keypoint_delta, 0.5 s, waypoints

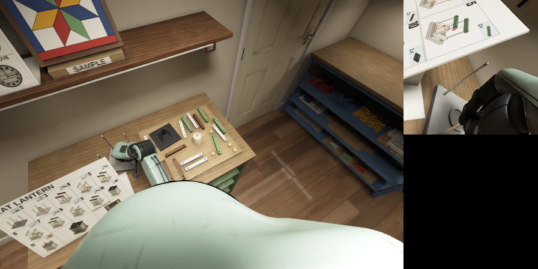R -375 780 372, -13 96 25, -96 -18 20, 0, tips 20 58 144, 31 64 149, 6 60 147, -14 52 65. Base. Camera 898, 0 83 55, 100 0 0

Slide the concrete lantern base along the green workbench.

R503501495500500499500500499t498490502i501503501m500504502r500498505 B500500500
